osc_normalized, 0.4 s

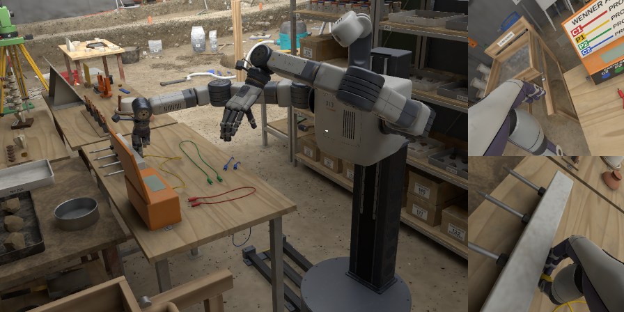R 545 -710 852, 15 21 -97, -26 -93 -25, 6, tips 10 35 123, 24 55 125, 8 57 125, -10 43 56, -22 42 51. L 489 -95 1110, 0 0 -100, -100 0 0, 96, tips 15 12 123, 21 -106 124, 4 -106 125, -13 -107 122, -28 -104 102. Base. Camera 1256 889 1600, -55 -73 -42, -78 63 -7

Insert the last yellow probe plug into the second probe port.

[0.038, 0.018, -0.007, 0.000, -0.003, -0.034, 1.00, -0.012, 0.006, -0.001, 0.004, 0.008, 0.005, -0.001, 0.006, 0.000, 0.000, 0.000, 0.000, 0.000, 0.000, 0.000, 0.000, 0.000, 0.000, 0.000, 0.000, 0.000, -1.00, 0.000, 0.000, 0.000, 0.000, 0.000, 0.000, 0.000, 0.000, 0.000, 0.000, 0.000, 0.000, 0.000, 0.000, 0.000, 0.000, 0.000, 0.000]
